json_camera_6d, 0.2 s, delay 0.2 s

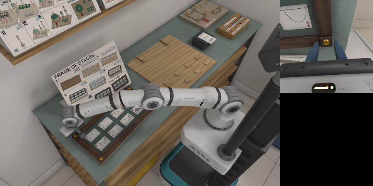R -347 217 1205, -15 54 83, -63 59 -49, 38. Base. Camera 1129, 2 -62 -78
{"arm": {"position": [-0.347, 0.217, 1.205], "rotation": [0.759, 0.600, -0.253, -0.635, 0.593, -0.495], "gripper": 0.038}, "base": [0.000, 0.000, 0.000]}

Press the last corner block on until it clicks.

{"arm": {"position": [-0.347, 0.213, 1.200], "rotation": [0.758, 0.601, -0.252, -0.635, 0.593, -0.495], "gripper": 0.038}, "base": [0.000, 0.000, 0.000]}
